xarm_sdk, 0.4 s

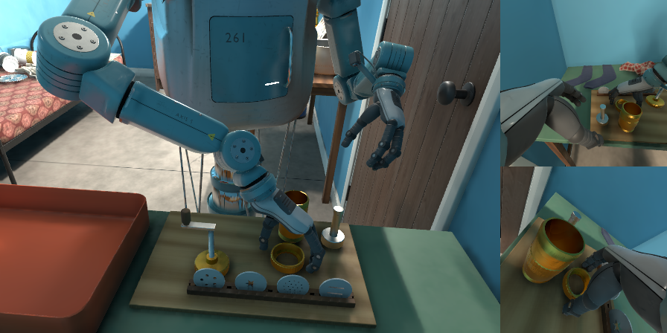R 474 -50 30, 0 0 -100, 74 67 0, 81, tips 15 -1 125, 21 95 126, 4 95 125. L 395 138 177, 0 -57 -82, -100 0 0, 74, tips 15 -2 125, 21 -91 126, 4 -92 125. Base. Camera 881 -296 490, -80 32 -51, 35 93 3
right.set_servo_cartesian([473.7, -50.2, 29.7, 180.0, 0.2, 132.4])
right.set_gripper_position(720)
right.move_thumb(15.1, -1.1, 124.6)
right.move_index(21.1, 95.2, 125.5)
right.move_middle(4.1, 95.2, 125.3)
left.set_servo_cartesian([394.8, 137.7, 177.3, 180.0, -34.6, -90.3])
left.set_gripper_position(653)
left.move_thumb(15.3, -2.4, 124.8)
left.move_index(21.1, -90.6, 125.9)
left.move_middle(4.2, -91.7, 125.3)
base.move(0.0, 0.0, 0.0)

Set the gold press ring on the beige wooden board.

right.set_servo_cartesian([473.7, -50.3, 29.9, 180.0, 0.2, 132.4])
right.set_gripper_position(632)
right.move_thumb(15.2, 3.8, 124.7)
right.move_index(21.1, 89.3, 125.5)
right.move_middle(4.2, 88.1, 125.3)
left.set_servo_cartesian([394.8, 137.7, 177.2, 180.0, -34.6, -90.3])
left.set_gripper_position(657)
left.move_thumb(15.4, -2.0, 124.8)
left.move_index(21.0, -90.9, 125.8)
left.move_middle(4.2, -91.9, 125.3)
base.move(-0.1, 0.0, 0.0)
